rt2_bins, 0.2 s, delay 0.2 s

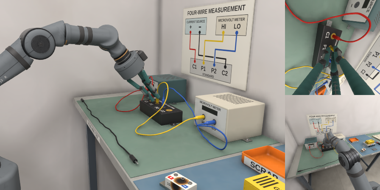R 700 -144 78, 53 -35 -77, 81 48 34, 14. Base. Camera -175 -633 333, 82 51 -24, 53 -85 0

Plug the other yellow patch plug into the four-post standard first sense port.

0 127 128 122 130 130 127 255 128 128 128
